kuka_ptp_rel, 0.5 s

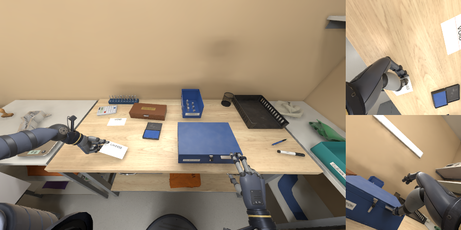R joints 47 66 -123 141 -80 -90 112, 359 -188 1077, 85 14 -50, 50 8 86, 86, tips 15 -4 124, 24 97 126, 6 98 126, -10 41 66, -22 39 60. L joints 89 90 -121 95 112 -43 104, 432 455 964, 42 -76 -49, 12 -49 87, 0, tips 15 -40 124, 23 -51 126, 7 -52 126, -10 -43 56, -22 -42 51. Torso joints 824. Base. Head 10 43. Camera 131 14 1540, 72 12 -69, 17 -99 0

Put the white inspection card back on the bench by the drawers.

R: PTP_REL {A1 -0.04, A2 0.03, A3 -0.04, A4 0.02, A5 -0.10, A6 -0.04, A7 0.00}
L: PTP_REL {A1 -4.21, A2 -1.93, A3 -2.56, A4 -3.11, A5 12.01, A6 7.64, A7 -8.78}
